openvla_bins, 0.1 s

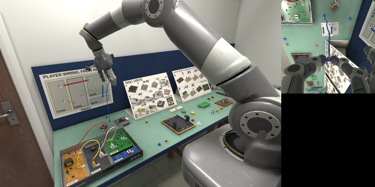R -166 -69 824, 26 77 58, -52 -39 76, 7, tips 0 -16 175, 30 94 176, 0 15 178, -30 94 176. Base. Camera 1380, -5 -93 -37

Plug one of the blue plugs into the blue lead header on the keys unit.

128 135 132 128 128 128 0 128 128 128 128 128 128 128 128 128 128 128 128 128 128 128
